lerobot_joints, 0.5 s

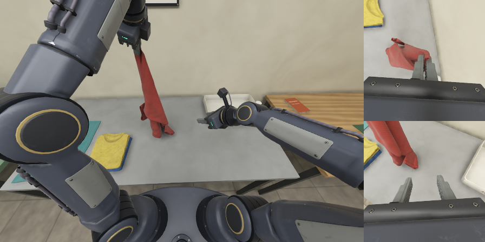R joints -2 -7 14 125 7 26 -35, 412 -102 300, 57 45 -69, 63 -78 0, 50. L joints -48 25 -24 45 -33 96 92, 519 158 541, 49 23 -84, 87 -26 43, 3. Torso joints 500. Base. Head 0 50. Camera 49 -1 710, 64 0 -77, 0 -100 0
{"right_j1.pos": -1.9, "right_j2.pos": -7.3, "right_j3.pos": 13.7, "right_j4.pos": 124.6, "right_j5.pos": 7.4, "right_j6.pos": 26.0, "right_j7.pos": -34.9, "right_grip.pos": 45, "left_j1.pos": -48.1, "left_j2.pos": 25.2, "left_j3.pos": -23.9, "left_j4.pos": 45.4, "left_j5.pos": -32.7, "left_j6.pos": 95.6, "left_j7.pos": 92.2, "left_grip.pos": 3, "t1.pos": 500.1, "forward.pos": 0.0, "left.pos": 0.0, "turn_left.pos": 0.0, "pan.pos": 0.1, "tilt.pos": 50.0}

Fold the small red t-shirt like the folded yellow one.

{"right_j1.pos": -2.8, "right_j2.pos": -8.3, "right_j3.pos": 8.1, "right_j4.pos": 126.7, "right_j5.pos": 13.5, "right_j6.pos": 27.8, "right_j7.pos": -46.1, "right_grip.pos": 45, "left_j1.pos": -46.5, "left_j2.pos": 21.5, "left_j3.pos": -24.7, "left_j4.pos": 48.4, "left_j5.pos": -27.7, "left_j6.pos": 86.9, "left_j7.pos": 108.5, "left_grip.pos": 5, "t1.pos": 500.1, "forward.pos": 0.0, "left.pos": 0.0, "turn_left.pos": 0.0, "pan.pos": 0.1, "tilt.pos": 49.8}
